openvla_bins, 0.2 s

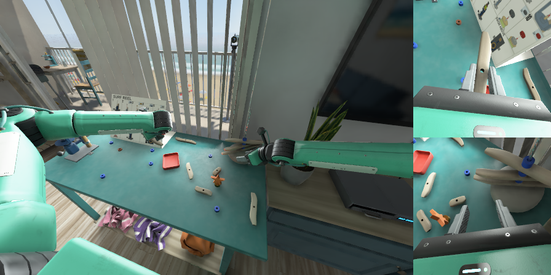R 176 89 653, -42 20 88, 80 -37 47, 52. L -281 -6 701, -53 26 81, 68 -45 58, 24. Base. Head 17 36. Camera 599, -1 -79 -61

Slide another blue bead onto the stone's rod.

123 141 120 128 105 110 121 162 114 118 128 150 145 0 128 128 128 128 128
